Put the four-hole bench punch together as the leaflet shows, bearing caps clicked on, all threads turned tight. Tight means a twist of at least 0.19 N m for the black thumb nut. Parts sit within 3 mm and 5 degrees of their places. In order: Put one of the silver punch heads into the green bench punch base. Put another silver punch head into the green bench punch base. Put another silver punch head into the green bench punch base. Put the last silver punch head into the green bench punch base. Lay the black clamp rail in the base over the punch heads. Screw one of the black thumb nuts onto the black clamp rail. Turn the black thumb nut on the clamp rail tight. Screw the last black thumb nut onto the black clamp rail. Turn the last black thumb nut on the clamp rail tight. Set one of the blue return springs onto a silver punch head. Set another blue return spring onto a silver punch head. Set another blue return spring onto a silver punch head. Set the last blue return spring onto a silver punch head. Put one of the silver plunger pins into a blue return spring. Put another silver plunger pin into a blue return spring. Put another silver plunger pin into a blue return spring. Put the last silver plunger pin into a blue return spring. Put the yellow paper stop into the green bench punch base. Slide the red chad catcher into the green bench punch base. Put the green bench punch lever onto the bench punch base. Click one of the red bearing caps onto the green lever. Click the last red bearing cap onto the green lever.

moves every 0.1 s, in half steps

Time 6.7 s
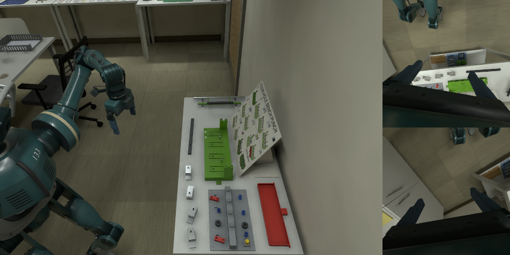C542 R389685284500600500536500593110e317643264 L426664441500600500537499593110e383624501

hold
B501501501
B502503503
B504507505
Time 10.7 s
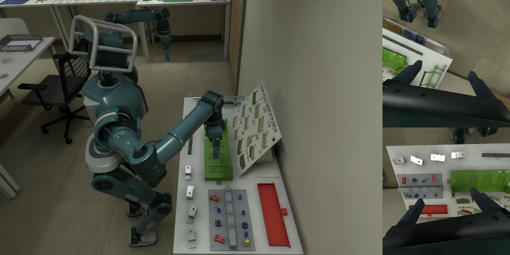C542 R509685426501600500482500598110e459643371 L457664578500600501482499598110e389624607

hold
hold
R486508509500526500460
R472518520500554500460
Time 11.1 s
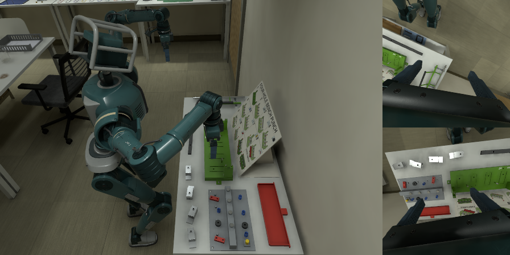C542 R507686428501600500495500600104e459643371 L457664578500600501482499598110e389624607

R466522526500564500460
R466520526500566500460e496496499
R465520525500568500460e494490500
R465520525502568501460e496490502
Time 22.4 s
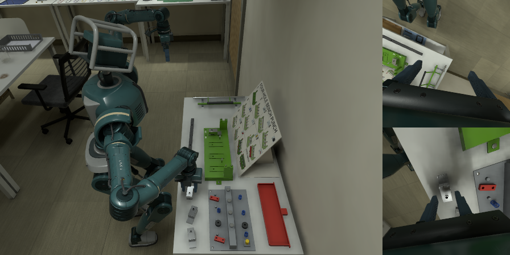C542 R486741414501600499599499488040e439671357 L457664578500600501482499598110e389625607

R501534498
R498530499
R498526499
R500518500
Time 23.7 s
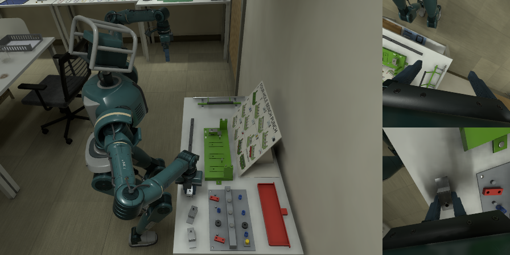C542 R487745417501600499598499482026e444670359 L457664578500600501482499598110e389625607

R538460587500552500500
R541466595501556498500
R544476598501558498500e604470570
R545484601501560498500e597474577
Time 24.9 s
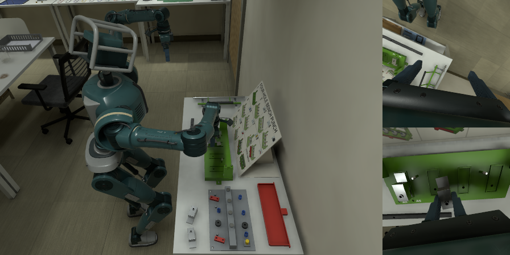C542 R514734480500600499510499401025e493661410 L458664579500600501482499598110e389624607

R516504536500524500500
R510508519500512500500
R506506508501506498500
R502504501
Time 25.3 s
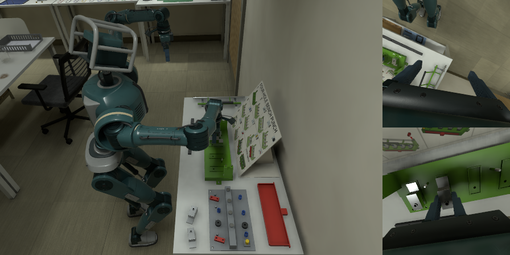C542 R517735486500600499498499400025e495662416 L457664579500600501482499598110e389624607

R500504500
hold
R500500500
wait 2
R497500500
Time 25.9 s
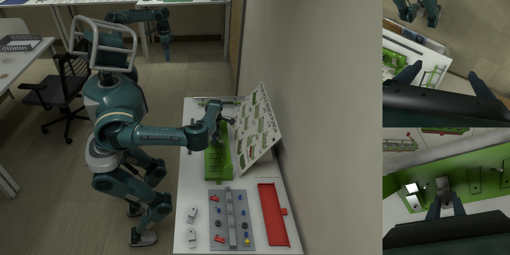C542 R517736486500600499498499400025e495662416 L457664578500600501482499598110e389624607

R494502500
R494504500501500498500
R497506500
R500506500
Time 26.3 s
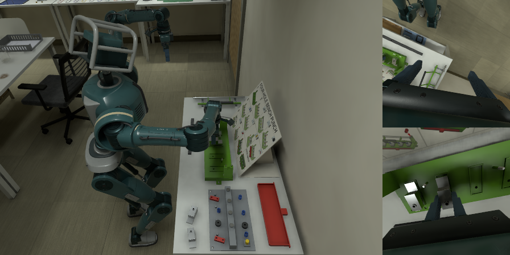C542 R516737486501600500498500400025e495663416 L457664578500600501482499598110e389624607

R502508501
R502508501
R500508500
R500506500
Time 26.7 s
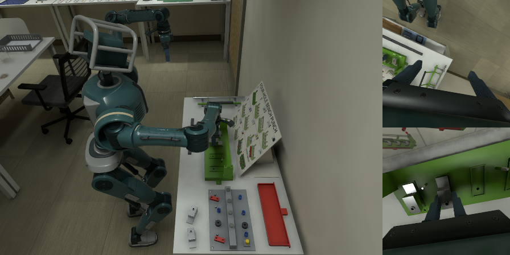C542 R516739486501600500498500400025e495664416 L457664578500600501482499598110e389624607

R500508500
hold
R498504499
hold
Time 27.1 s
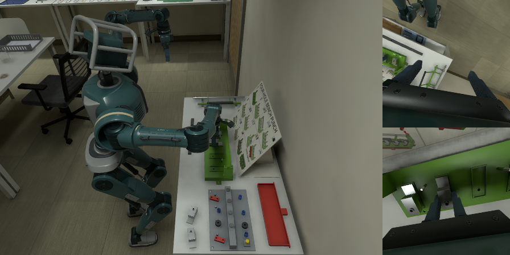C542 R516740486501600500498500400025e495664416 L457664578500600501482499598110e389624607

hold
R498502499499500502510
R498502499499500502508
hold
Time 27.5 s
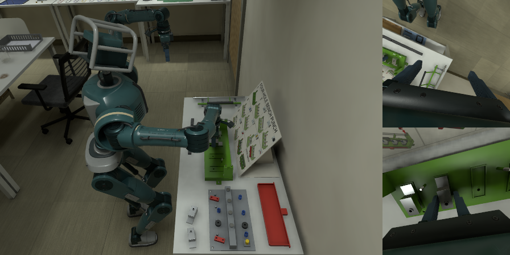C542 R516741485501600500498500400033e495664416 L457664578500600501482499598110e389624607

hold
R500482500
R500450500
R498442487500494500500
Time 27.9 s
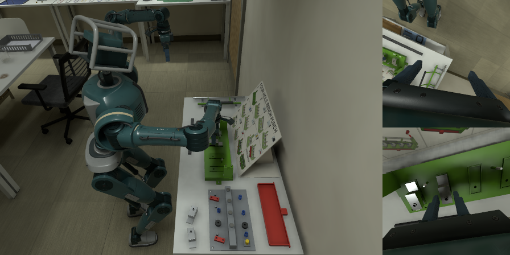C542 R516734485501600500498500400033e495662415 L457664579500600501482499598110e389624607

R489464464500486500500
R480490437500476500507
R476508418500470500500
R473514407500466500500
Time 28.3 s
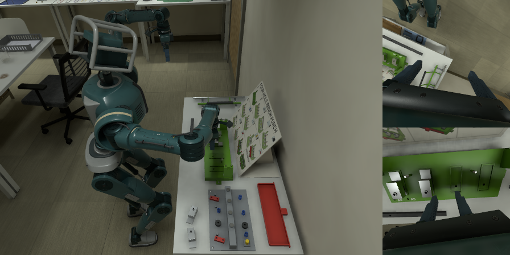C542 R512733470501600500517500401040e491660403 L457664578500600501482499598110e389624607

R473510404500464500500
R473506404499464502500e448500414
R473504404499464502500e443502420
R471504405499466502500e436506422
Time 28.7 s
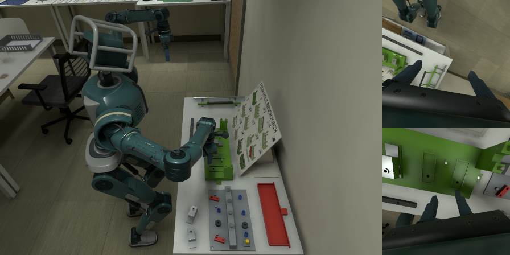C542 R506734449501600500543500410040e479661383 L457664579500600501482500598110e389624607

R471504403499466502500
R471504405499464502500
R473504404499464502500
R473504404499464502500
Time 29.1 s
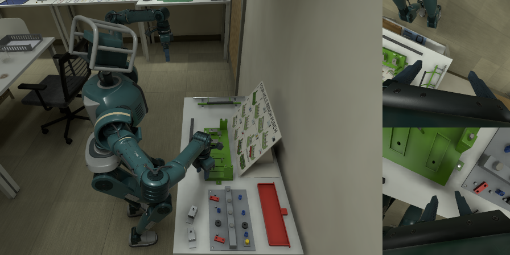C542 R500735428501600500565499424040e462665368 L457664578500600501482499598110e389625607

R473502404500464500500
R473502404500464500500
R473504404497464500500
R473504404497464500500
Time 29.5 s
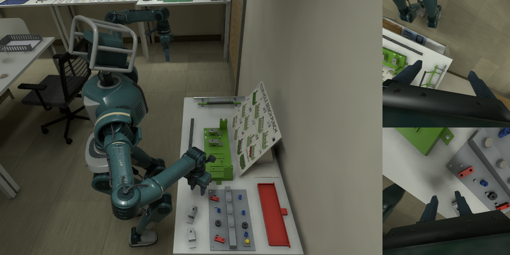C542 R494735407501600500583499445040e440670358 L457664578500600501482499598110e389625607

R473504410499466502500
R477502421499470502500
R485502444499478502500e450518496
R491502468499488502500
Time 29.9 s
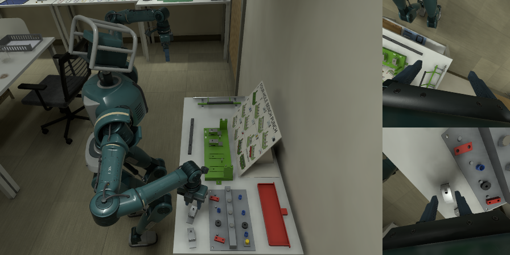C542 R490736392501600500592499462040e424675355 L457664578500600501482499598110e389624607

R496500486498494499500
R498500493
R500500497
hold
hold
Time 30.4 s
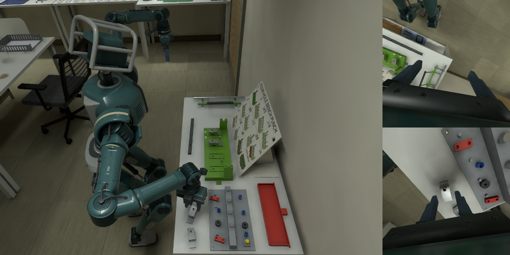C542 R489736391501600499593499463040e423676355 L457664578500600501482499598110e389624607

R497518500
R497536500503500500500
R497540500
R499534502
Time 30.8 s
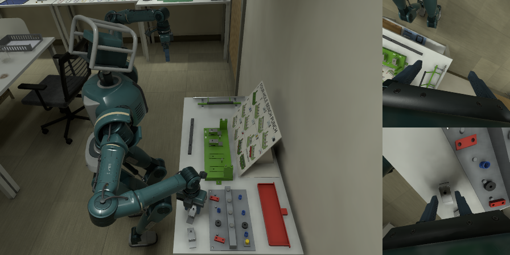C542 R489742391501600500593499463040e423675355 L457664578500600501482499598110e389624607

R500528500
R500524500
R500518500
R500510500500500500477
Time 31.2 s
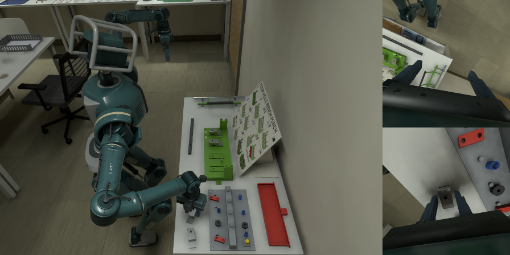C542 R489747391501600500593499463040e424675355 L457664578500600501482499598110e389624607

hold
hold
R500500500
hold
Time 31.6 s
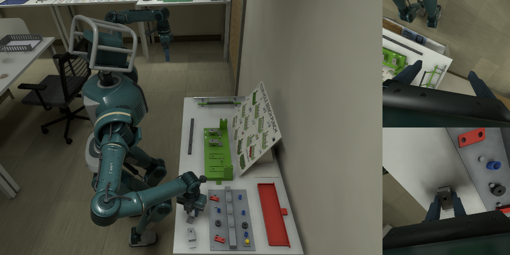C542 R489748391501600500593499463026e424674355 L457664578500600501482499598110e389624607

hold
R500498500
R500486500
R503470505500496500500
R513462533500474500500
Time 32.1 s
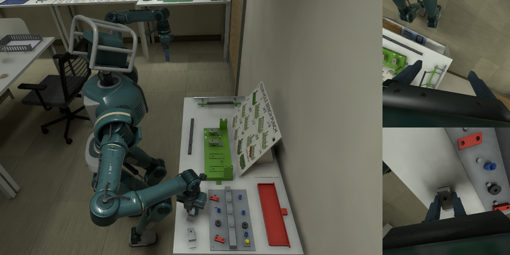C542 R489744392501600500594499467026e424675355 L457664578500600501482499598110e389624607

R524460566500452500500
R532466584500438500500
R534474591500434500500
R534478591500432500500
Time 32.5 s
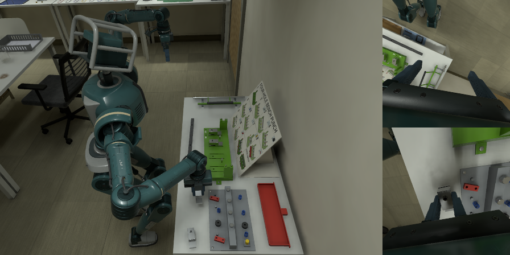C542 R496737411501600500599499513026e440670357 L457664578500600501482499598110e389624607

R534478591500432500500
R536478593502432501500e593470542
R536478593500432500500e593466552
R536478593501432498500e586466560
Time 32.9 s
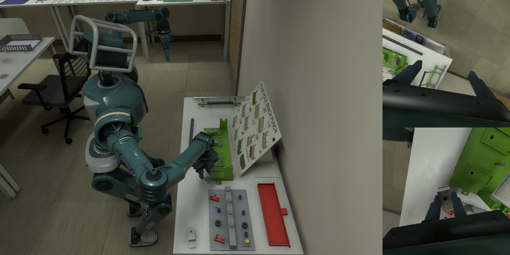C542 R504733431500600500579500561026e461664367 L457664578500600501482499598110e389624607

R536478593501432498500e581474566
R534478591500434500500e574480568
R534478591500432500500e568480574
R534486591501432498500
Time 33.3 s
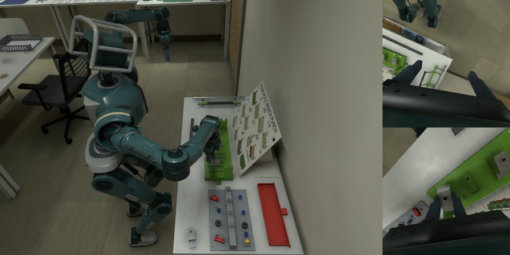C542 R511729451500600500538500592026e478659382 L457664578500600501482499598110e389624607

R534496589501434498500
R526518571500448500500
R519534548500462500500
R510534525501480498500
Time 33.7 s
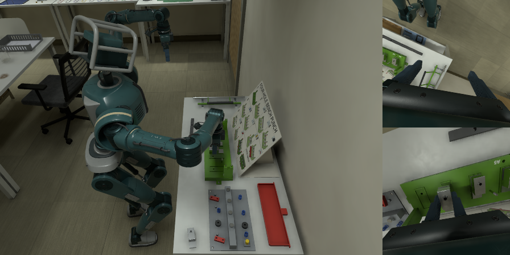C542 R516733465500600500503500600026e488660397 L458664579500600501482499598110e389624607

R503524508501494498500
R500514500
R500508500500500500500
R500504500
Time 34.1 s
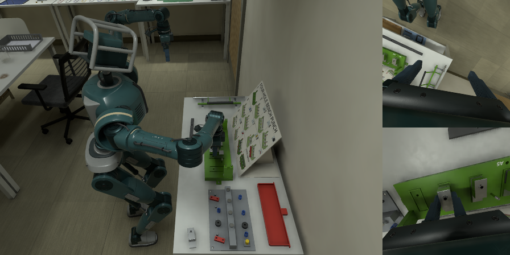C542 R516737466500600500502500600026e489662398 L457664578500600501482499598110e389625607

hold
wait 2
R500500500
R500502500
R500504500498500499500
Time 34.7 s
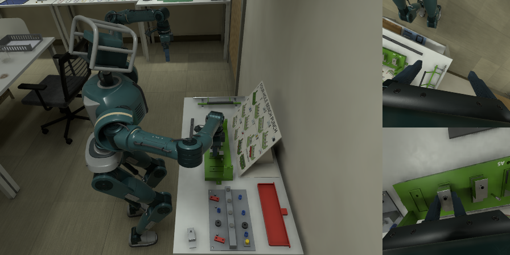C542 R516737466500600500502500600026e489662398 L457664578500600501482499598110e389625607

R500504500
R500506500
R500508500
R500508500
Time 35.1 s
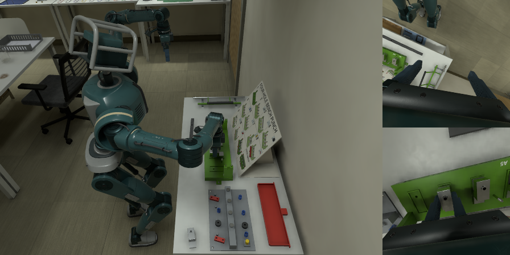C542 R516739466501600500502500600026e489663398 L457664578500600501482499598110e389625607

R500506500
R500506500
R500506500
R500506500
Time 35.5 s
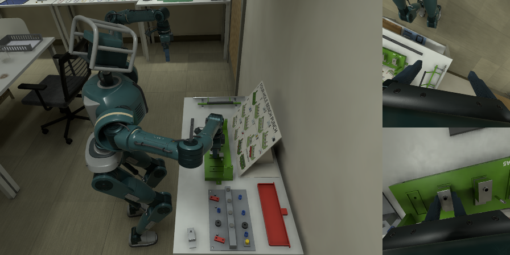C542 R517741466501600500502500600026e489664399 L457664578500600501482499598110e389625607

hold
hold
R500500500500500500510
R498500499500500500508
